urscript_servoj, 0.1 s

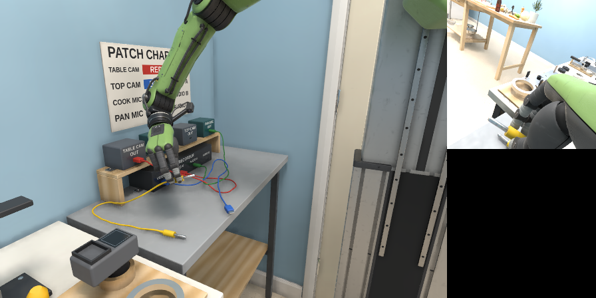R joints -61 69 63 59 57, 140 -514 925, 4 32 -95, 90 40 17, 9, tips 15 34 124, 24 57 125, 6 57 124, -10 43 56. Torso joints 866. Base. Camera 614 -142 1174, -85 -43 -29, -45 89 -1
servoj([-1.0708, 1.2039, 1.1046, 1.0260, 0.9931])
rq_move(232)
set_thumb([0.015, 0.034, 0.124])
set_index([0.024, 0.057, 0.125])
set_middle([0.006, 0.057, 0.124])
set_ring([-0.010, 0.043, 0.056])
set_torso([0.866])
set_base([0.000, 0.000, 0.0000])

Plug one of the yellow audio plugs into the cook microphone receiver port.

servoj([-1.0720, 1.2012, 1.1030, 1.0279, 0.9899])
rq_move(255)
set_thumb([0.018, 0.049, 0.119])
set_index([0.023, 0.050, 0.123])
set_middle([0.006, 0.051, 0.121])
set_base([0.000, 0.000, -0.0872])
